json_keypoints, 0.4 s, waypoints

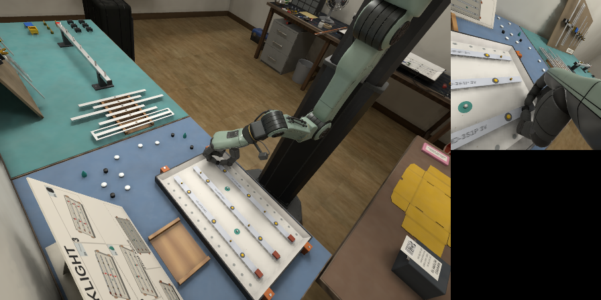R 466 -169 818, 3 -4 -100, 55 -83 5, 3, tips 22 39 128, 24 70 130, 8 53 81, -13 50 72. Base. Camera 975 104 1469, -63 -32 -70, -63 74 23
{"arm": {"points": [462.2, -164.3, 938.3, 459.3, -159.1, 817.9, 472.3, -178.6, 819.0], "thumb": [21.6, 39.0, 127.7], "index": [24.4, 70.2, 130.1], "middle": [8.4, 52.7, 81.3], "ring": [-13.4, 49.5, 72.5]}, "base": [0.0, 0.0, 0.000]}

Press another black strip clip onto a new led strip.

{"arm": {"points": [463.5, -166.6, 955.2, 458.7, -158.9, 834.6, 476.0, -183.5, 836.1], "thumb": [21.6, 35.8, 127.9], "index": [23.4, 75.6, 130.3], "middle": [8.4, 52.7, 87.3], "ring": [-13.4, 48.2, 79.1]}, "base": [-0.2, 0.0, 0.000]}
